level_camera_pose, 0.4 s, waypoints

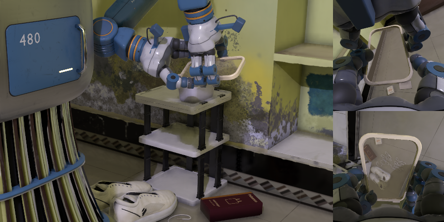R 109 258 1185, 31 92 25, -37 36 -86, 77, tips 0 -50 116, 15 49 117, -16 49 117. L 61 267 1205, 93 25 -27, -37 50 -78, 67, tips 0 47 116, 15 -33 116, -16 -52 117. Camera 844, 0 29 96, 100 -1 0
R527565546531592525463536414077t500500500i500500500m500500500 L515567551593525473463550422067t500500500i500500500m500500500

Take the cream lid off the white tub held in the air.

R527565546532591525463536414076t500499500i500501500m500501500 L515567552593525473464550421055t500487499i500498500m501518499
